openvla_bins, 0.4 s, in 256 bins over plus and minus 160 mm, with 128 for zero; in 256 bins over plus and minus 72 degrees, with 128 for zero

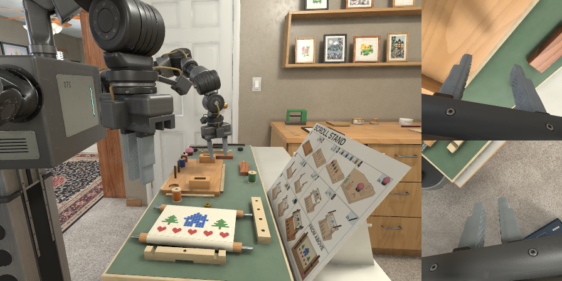R -109 51 359, 0 97 24, 82 13 -55, 18. L 32 55 939, 11 96 26, 93 -19 31, 50. Base. Camera 399, -1 -97 -24

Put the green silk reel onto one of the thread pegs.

128 128 128 128 128 128 41 193 140 103 112 108 120 116 128 128 128
